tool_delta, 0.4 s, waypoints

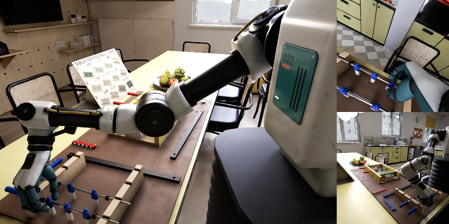R -317 474 415, 23 97 -8, -31 0 -95, 22, tips 15 28 124, 24 65 125, 6 65 126, -10 40 66, -22 39 60. Base. Camera 1286, 0 45 90, 100 0 0

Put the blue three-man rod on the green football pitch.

R500500499500500500485t500507500i500490500m500490500r500500500l500500500 B500500500
